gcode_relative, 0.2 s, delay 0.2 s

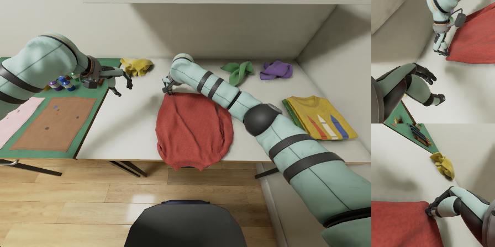R 663 77 796, 0 0 -100, 82 57 0, 0, tips 11 38 105, 18 36 103, 3 40 106. L 583 239 887, -1 0 -100, -83 56 0, 36, tips 13 -15 104, 18 -64 105, 3 -64 105. Base. Head 0 41. Camera 220 2 1222, 53 0 -85, 0 -100 0

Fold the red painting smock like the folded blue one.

T1 G91 G1 X-1.5 Y-1.0 Z5.3
T2 G91 G1 X0.0 Y0.0 Z0.0 A0.0 B0.0 C0.0 S36.4
